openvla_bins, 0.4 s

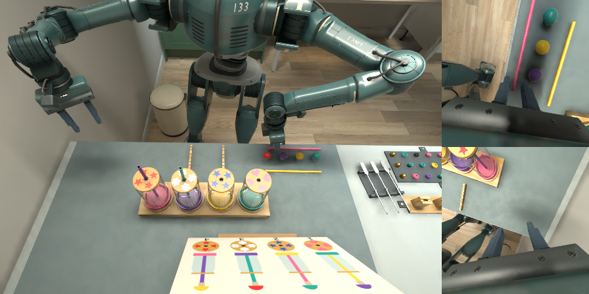R -373 -67 616, 8 65 75, -85 43 -29, 48. L 205 -13 815, 24 52 82, -1 85 -53, 24. Base. Camera 726, 2 -53 -84

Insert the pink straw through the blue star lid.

128 128 128 128 128 128 111 128 133 135 128 128 128 49 128 128 128
